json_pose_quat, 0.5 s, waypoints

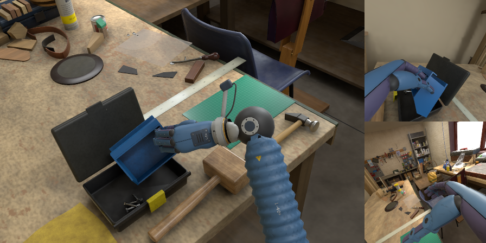R 615 -49 481, 62 59 -52, 71 -71 3, 116, tips 15 -27 139, 23 111 142, 6 111 142, -11 112 137. L 723 384 164, 87 3 -49, -6 -99 -16, 0, tips 14 -36 143, 19 -52 142, 6 -48 141, -10 -44 136. Camera 143 737 799, 61 -42 -67, -64 -77 -9
{"right": {"position": [0.615, -0.049, 0.481], "rotation": [0.175, -0.801, -0.342, -0.459], "gripper": 0.116, "thumb": [0.015, -0.027, 0.139], "index": [0.023, 0.111, 0.142], "middle": [0.006, 0.111, 0.142], "ring": [-0.011, 0.112, 0.137]}, "left": {"position": [0.723, 0.384, 0.164], "rotation": [0.054, -0.861, 0.066, -0.501], "gripper": 0.000, "thumb": [0.014, -0.036, 0.143], "index": [0.019, -0.052, 0.142], "middle": [0.006, -0.048, 0.141], "ring": [-0.010, -0.044, 0.136]}}

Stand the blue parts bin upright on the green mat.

{"right": {"position": [0.615, -0.051, 0.481], "rotation": [0.176, -0.801, -0.341, -0.459], "ring": [-0.011, 0.111, 0.137]}, "left": {"position": [0.725, 0.194, 0.161], "rotation": [0.134, -0.941, 0.172, -0.260], "thumb": [0.011, -0.070, 0.135], "index": [0.019, -0.028, 0.129], "middle": [0.005, -0.039, 0.136], "ring": [-0.010, -0.040, 0.134]}}
